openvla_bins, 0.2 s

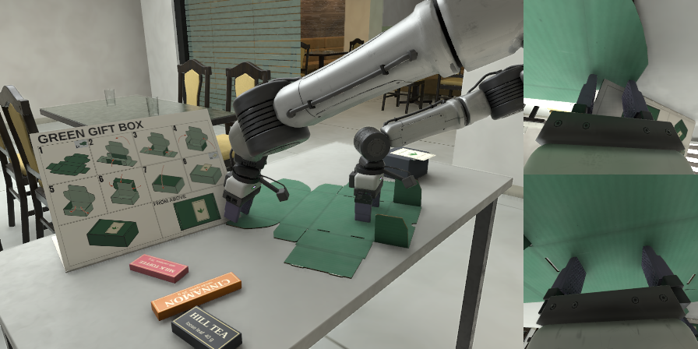R 272 88 1058, 3 94 33, -45 31 -84, 90. L -62 93 1043, -23 86 46, -49 31 -82, 42. Base. Camera 458, -3 -94 -33

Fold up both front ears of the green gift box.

128 128 128 128 128 128 245 124 128 128 127 127 127 114 128 128 128
